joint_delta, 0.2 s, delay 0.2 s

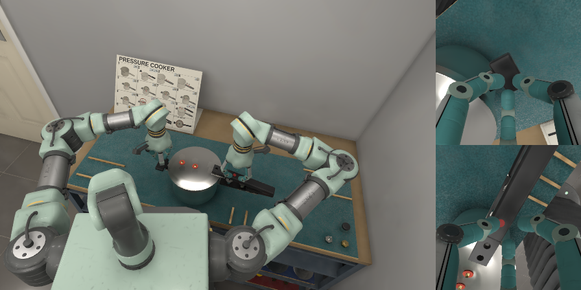R joints 91 56 -79 129 -124 123 49, 379 -252 190, 0 0 -100, -95 32 0, 26, tips 0 -20 146, 19 11 147, -19 11 147. L joints 86 17 -81 98 -135 121 112, 477 27 143, 0 0 -100, 29 96 0, 12, tips 0 15 146, 12 -7 147, -12 -7 147. Torso joints 304. Base. Camera -151 -113 976, 64 -8 -76, -3 -100 7

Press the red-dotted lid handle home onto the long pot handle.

R498422501467491504542475t500513496i485492494m515491494 L500500500500500500501501t500501500i500500500m500500500 B500500500
